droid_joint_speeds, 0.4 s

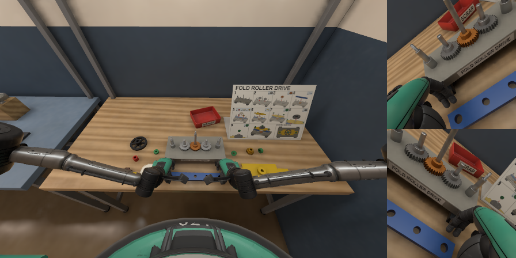R joints 68 52 -119 127 6 -68 107, 323 -124 29, 0 5 -100, 100 0 0, 46, tips 15 16 124, 24 77 126, 6 77 125, -10 40 66, -22 39 60. L joints 76 45 -126 126 8 -68 113, 327 107 29, -1 -5 -100, -100 2 0, 45, tips 15 -17 124, 23 -77 125, 6 -77 125, -10 -41 66, -22 -39 59. Torso joints 370. Base. Head 0 47. Camera 90 0 606, 66 0 -75, 0 -100 0

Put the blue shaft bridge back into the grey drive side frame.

[-0.05, -0.04, -0.01, -0.08, -0.05, 0.03, 0.04, 0.52, 0.000, 0.000, 0.000, 0.000, 0.000, 0.000, 0.000, 0.000, 0.000, 0.000, 0.000, 0.000, 0.000, 0.000, 0.000, -0.17, 0.03, 0.11, -0.07, -0.08, 0.02, -0.06, 0.53, 0.000, 0.000, 0.000, 0.000, 0.000, 0.000, 0.000, 0.000, 0.000, 0.000, 0.000, 0.000, 0.000, 0.000, 0.000, -0.004, 0.000, 0.000, 0.000, 0.00, 0.00]
